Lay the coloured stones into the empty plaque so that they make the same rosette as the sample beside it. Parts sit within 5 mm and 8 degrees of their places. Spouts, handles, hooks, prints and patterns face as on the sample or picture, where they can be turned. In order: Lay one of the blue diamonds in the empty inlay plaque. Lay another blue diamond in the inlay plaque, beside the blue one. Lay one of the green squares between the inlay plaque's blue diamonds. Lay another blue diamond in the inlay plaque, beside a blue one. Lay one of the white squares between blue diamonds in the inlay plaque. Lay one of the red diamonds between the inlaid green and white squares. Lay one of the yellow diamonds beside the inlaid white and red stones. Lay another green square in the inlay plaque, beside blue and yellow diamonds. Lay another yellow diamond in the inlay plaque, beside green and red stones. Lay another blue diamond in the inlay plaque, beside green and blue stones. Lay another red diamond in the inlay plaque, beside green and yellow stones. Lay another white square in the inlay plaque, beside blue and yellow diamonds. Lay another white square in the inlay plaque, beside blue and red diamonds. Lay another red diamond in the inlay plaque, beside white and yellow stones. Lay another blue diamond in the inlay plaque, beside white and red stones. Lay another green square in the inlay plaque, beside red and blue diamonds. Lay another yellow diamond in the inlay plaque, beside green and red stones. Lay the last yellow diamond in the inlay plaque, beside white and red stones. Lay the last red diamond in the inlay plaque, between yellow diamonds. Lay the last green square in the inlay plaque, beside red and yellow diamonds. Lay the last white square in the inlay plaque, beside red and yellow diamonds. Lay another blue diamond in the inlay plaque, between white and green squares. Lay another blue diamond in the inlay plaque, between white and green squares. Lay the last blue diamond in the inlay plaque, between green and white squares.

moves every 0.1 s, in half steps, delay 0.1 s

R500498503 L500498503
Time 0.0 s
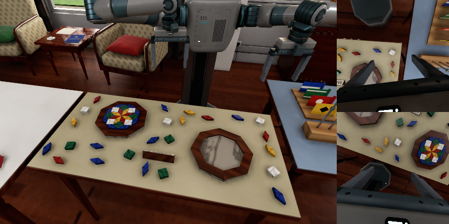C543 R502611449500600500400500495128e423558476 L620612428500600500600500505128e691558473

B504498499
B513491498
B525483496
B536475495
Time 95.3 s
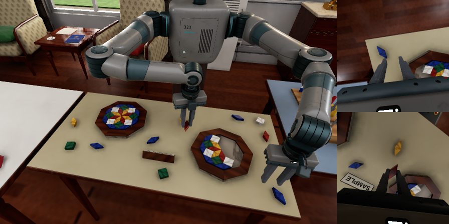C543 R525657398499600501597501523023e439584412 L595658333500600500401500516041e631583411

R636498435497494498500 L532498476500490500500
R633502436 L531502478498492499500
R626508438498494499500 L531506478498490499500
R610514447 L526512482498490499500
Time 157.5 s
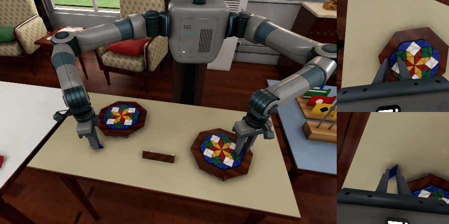C543 R422670378500600500479500598023e387588455 L579665370500600500404500472030e648583418

R506474502500502500500 L503476502
R510452503500504500500 L504452501
R528440503500508500500 L507432497
R549444504500512500500 L512424494500500500530
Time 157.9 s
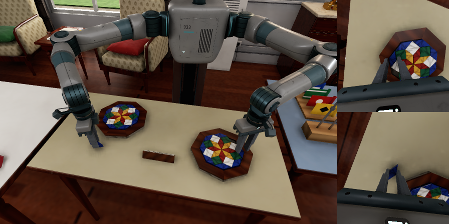C543 R423666378500600500480500598023e387587455 L579661370500600500404500472030e649581419

R580456506500514500500 L519428487
R605466505500516500500e530484452 L527438480
R627474508500518500500 L532452476
R640478508500518500500 L538464475
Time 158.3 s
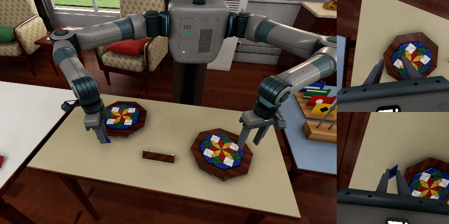C543 R435659379500600500488500599023e389584452 L582650368500600500404500472060e650576420

R646484510500518500500 L539472474
R649490509501518498500 L539478474
R649496509501518498500 L537486473
R649498509501518498500 L537492473
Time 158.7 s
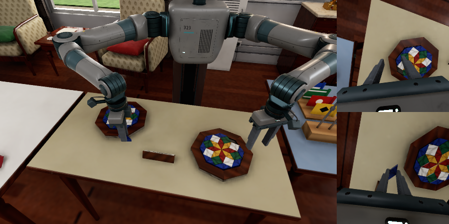C543 R458657380500600500498500600023e397583441 L588646363500600500404500472060e652574421

R650498508500518500500e586502419 L536496471
R652498509500518500500e593496419 L537498473500500500500
R652498509500518500500 L536498474
R651498510500518500500 L536498474
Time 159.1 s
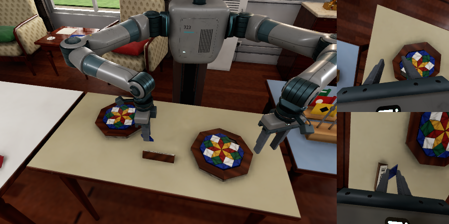C543 R482657381500600500508500600023e410583429 L594645358500600500404500472060e652574421

R649498509498518499500 L536498474
R649498509498518499500 L536498471
R649498509500518497500 L536498471
R649496509500518497500 L536498471
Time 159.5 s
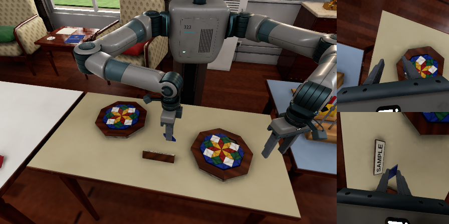C543 R506657382499600500519500598023e427583418 L600645354499600500404500472060e653574421

R649496509501518498500 L534498473
R649496509498518499500 L536498474
R649498509498518499500e636500463 L536498474e492506497
R647498508498518499500 L536498474e487502491
